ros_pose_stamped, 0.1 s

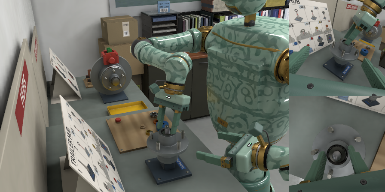R 447 57 166, 28 13 -95, 39 -92 -1, 46. L 417 253 203, 39 -90 -18, -92 -40 0, 110. Base. Camera 862 765 664, -39 -82 -42, -90 44 -4
right_pose: {position: {x: 0.4474, y: 0.0573, z: 0.1657}, orientation: {x: -0.968, y: -0.196, z: -0.154, w: 0.034}}
right_gripper: {position: 0.0463}
left_pose: {position: {x: 0.4168, y: 0.2534, z: 0.2030}, orientation: {x: 0.642, y: -0.422, z: 0.534, w: 0.352}}
left_gripper: {position: 0.1100}
base: {forward: 0.0000, left: 0.0000, turn_left: 0.000}

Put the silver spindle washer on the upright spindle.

right_pose: {position: {x: 0.4476, y: 0.0573, z: 0.1659}, orientation: {x: -0.968, y: -0.196, z: -0.154, w: 0.034}}
left_pose: {position: {x: 0.4170, y: 0.2533, z: 0.2030}, orientation: {x: 0.642, y: -0.422, z: 0.534, w: 0.352}}
